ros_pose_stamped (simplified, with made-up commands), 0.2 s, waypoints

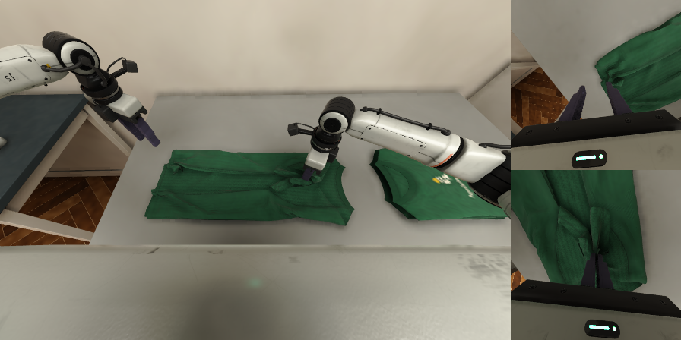R 434 -177 841, 0 0 -100, 90 -43 0, 4. L 518 351 932, 7 0 -100, -40 -92 -3, 50. Base. Head 0 58. Camera 139 0 1350, 53 0 -85, 0 -100 0
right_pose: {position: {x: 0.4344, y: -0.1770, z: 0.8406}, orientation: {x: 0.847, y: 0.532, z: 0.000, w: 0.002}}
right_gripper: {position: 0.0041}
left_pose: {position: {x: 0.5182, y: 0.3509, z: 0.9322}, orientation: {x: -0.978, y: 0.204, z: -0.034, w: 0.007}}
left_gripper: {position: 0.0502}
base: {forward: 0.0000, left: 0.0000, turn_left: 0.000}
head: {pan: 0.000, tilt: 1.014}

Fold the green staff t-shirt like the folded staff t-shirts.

right_pose: {position: {x: 0.4244, y: -0.1770, z: 0.8656}, orientation: {x: 0.764, y: 0.645, z: 0.001, w: 0.002}}
right_gripper: {position: 0.0019}
left_pose: {position: {x: 0.5185, y: 0.3513, z: 0.9328}, orientation: {x: -0.978, y: 0.208, z: -0.034, w: 0.008}}
base: {forward: -0.0003, left: 0.0000, turn_left: 0.000}
